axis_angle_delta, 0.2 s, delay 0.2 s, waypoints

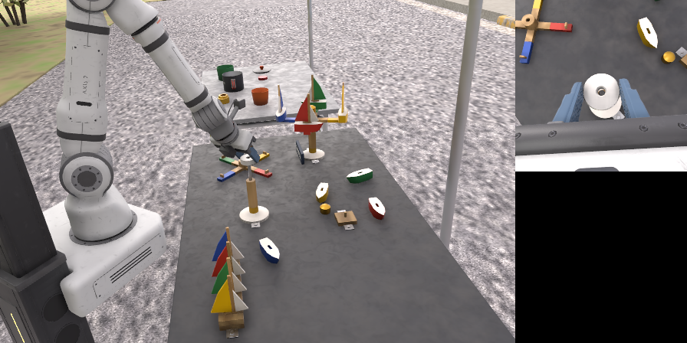R 438 -187 202, 62 0 -78, 1 -100 0, 46. Base. Camera -477 -873 737, 72 52 -46, 55 -83 -9

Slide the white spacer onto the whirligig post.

position: 0.0 0.0 -2.5; rotation: 0.82 0.52 0.23 0.4; gripper: 3.6
